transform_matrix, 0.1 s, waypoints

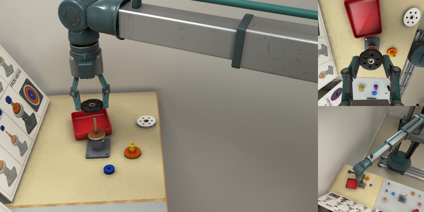R 860 -373 134, 0 0 -100, -100 -8 0, 53. Camera 733 430 634, -4 -84 -54, -100 5 -1
matrix: 0.078 -0.997 0.002 0.860 -0.997 -0.078 -0.003 -0.373 0.004 -0.001 -1.000 0.134; gripper: 0.053

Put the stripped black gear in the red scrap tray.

matrix: -0.175 -0.985 0.001 0.876 -0.985 0.175 -0.004 -0.433 0.004 -0.001 -1.000 0.123; gripper: 0.044
